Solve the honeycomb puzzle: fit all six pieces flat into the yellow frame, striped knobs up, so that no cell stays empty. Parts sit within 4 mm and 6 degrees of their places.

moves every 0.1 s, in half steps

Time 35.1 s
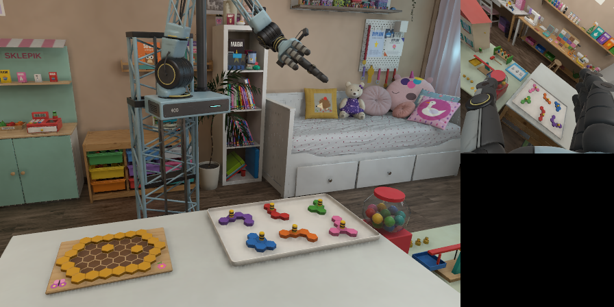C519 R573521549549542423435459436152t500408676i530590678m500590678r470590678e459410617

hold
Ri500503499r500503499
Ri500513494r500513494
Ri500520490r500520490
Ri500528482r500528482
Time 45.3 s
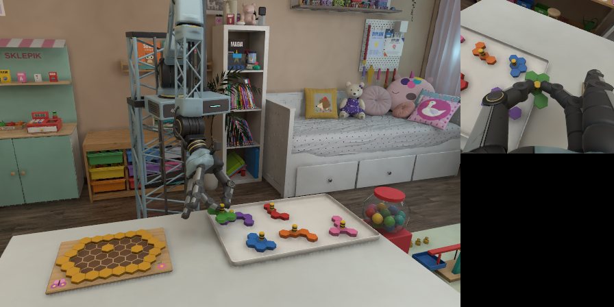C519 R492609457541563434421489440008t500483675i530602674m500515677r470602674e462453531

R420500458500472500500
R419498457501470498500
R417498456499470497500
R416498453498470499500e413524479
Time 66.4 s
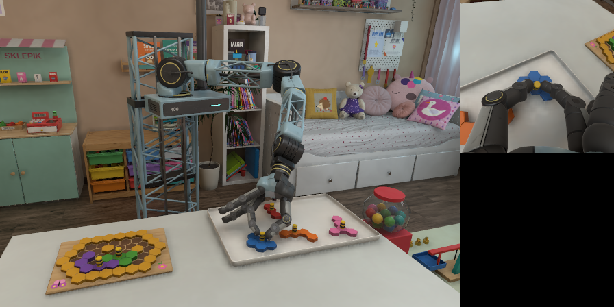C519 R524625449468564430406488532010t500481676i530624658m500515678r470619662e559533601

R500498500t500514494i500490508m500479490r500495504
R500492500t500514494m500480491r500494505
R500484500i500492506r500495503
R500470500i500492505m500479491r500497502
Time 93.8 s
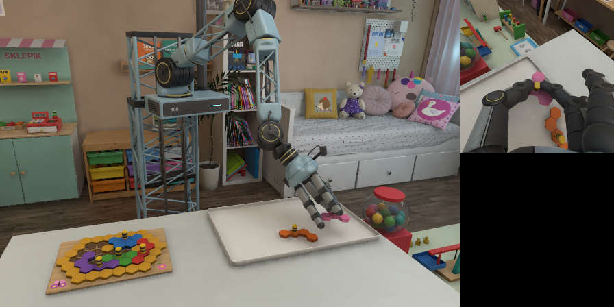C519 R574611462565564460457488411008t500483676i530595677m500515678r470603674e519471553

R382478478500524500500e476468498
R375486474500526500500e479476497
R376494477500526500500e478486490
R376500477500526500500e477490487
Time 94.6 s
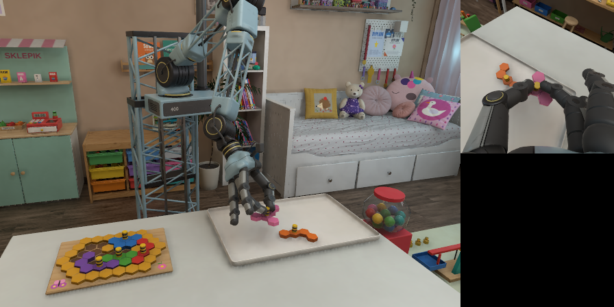C519 R522608451547564438427489433008t500483676i530595677m500515678r470603674e509464548

R374500476500526500500e474502477
R376500477500526500500e472502476
R377502475500526500500e472504473
R377500475500528500500e470504472
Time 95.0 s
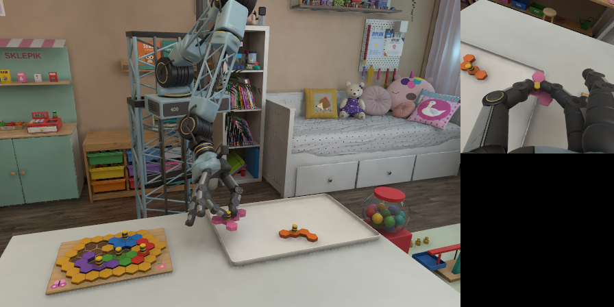C519 R495608445534564431415489448008t500483676i530595677m500515678r470603674e502464543

R377500475500528500500e468506471
R377500475500526500500e466510470
R377500475500526500500e464508471
R375498474500528500500e464508471
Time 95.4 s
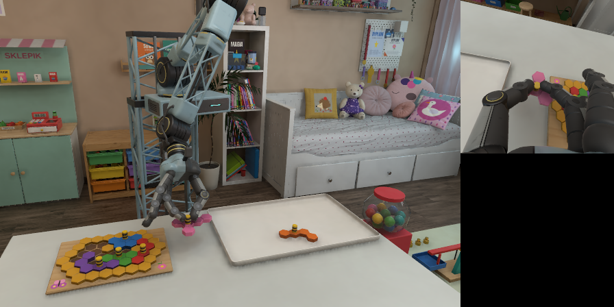C519 R469608440521564426407490465008t500483676i530595677m500515678r470603674e495466536

R375498474500528500500e462508470
R377500475500526500500e460510469
R377502475500526500500e459514471
R378502476500526500500e459516471
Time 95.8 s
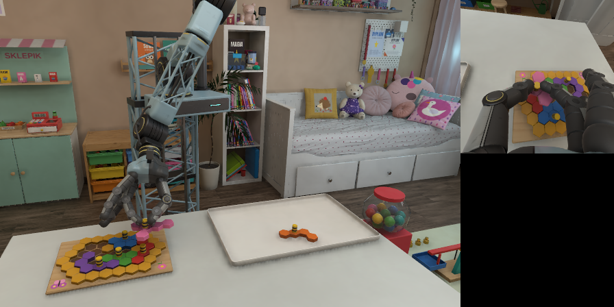C519 R442608434506564423402490484008t500483676i530595677m500515678r470603674e486468529

R385504477499524502500e462520470
R404516479499522502500e469526469
R426530484500518500500e478536470
R453540490500510500500e492542473
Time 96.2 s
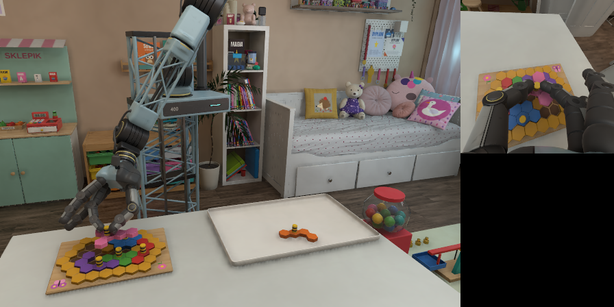C519 R421612429494564423400490499008t500483676i530595677m500515678r470603674e478473522

R475540495499506502500
R492534498
R499524502
R499510502500500500500
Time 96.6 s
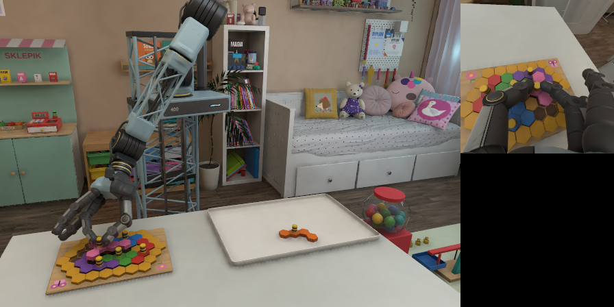C519 R418619428492563423401490502008t500483676i530595677m500515678r470603674e479480519

hold
hold
R500502500
R500504500
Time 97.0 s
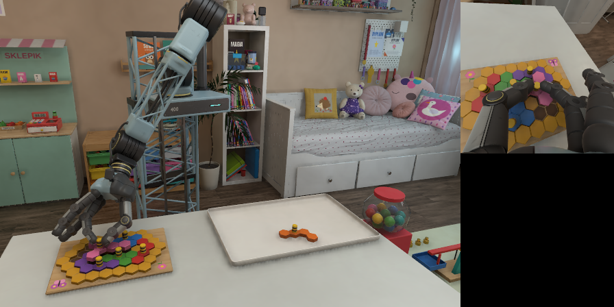C519 R418619428492563423401490502008t500483676i530595677m500515678r470603674e478481518

R500506500501500498500
R500504500
R500504500
R500506500502500501500
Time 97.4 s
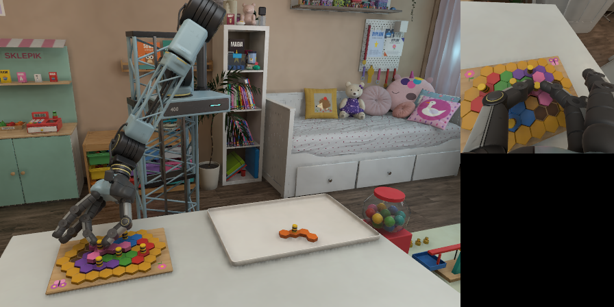C519 R418621428493564423400490502008t500483676i530595677m500515678r470603674e478481518

R500506500
R500506500
R500508500
R500508500
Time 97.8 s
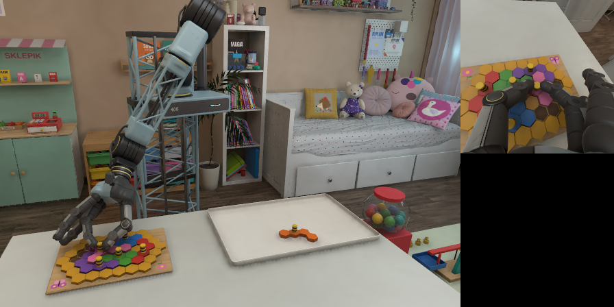C519 R418622428492564424401490502008t500483676i530595677m500515678r470603674e478482517

R500508500
R500508500
R500506500
hold
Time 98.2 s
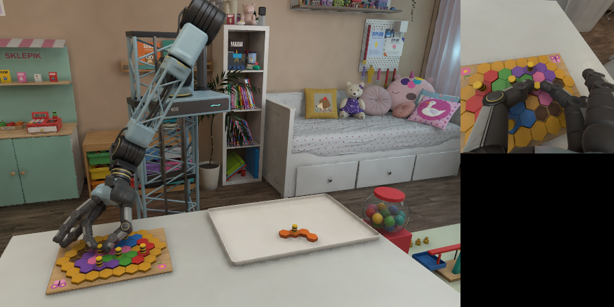C519 R418624428492564424401490502008t500483676i530595677m500515678r470603674e478484517

hold
R502502501t500509496m500486494r500504498
R502504501t500503499m500495498r500501499
Rt500499500m500501500r500499500
Rr500499501
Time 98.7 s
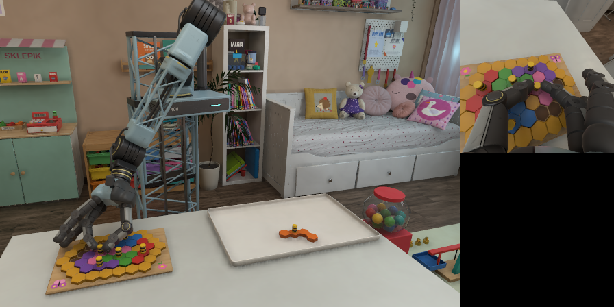C519 R418624428492564424401490502011t500482676i530595677m500516678r470603673e478484517

Rt500499500
R500500500t500499500m500500499
R500488500t500497500i500504498m500503500r500502499
R500474500t500492500i500512493m500507500r500508494e501480510
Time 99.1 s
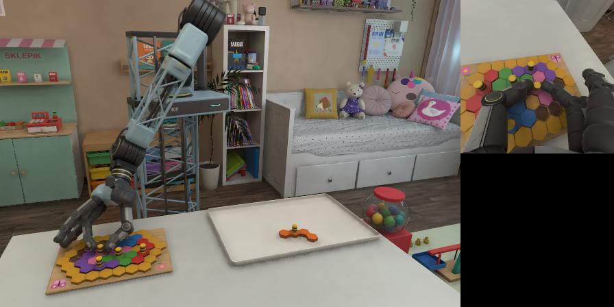C519 R418624428492564424401490502014t500480676i530595676m500518678r470604673e478483517

R505458503t500492500i500517491m500508500r500514490e504464518
R516448504500502500500t500495500i500516490m500505500r500511492e511454526
R536446509500504500500i500516489e530452537
R562452516500504500500i500512491r500512490e550456546
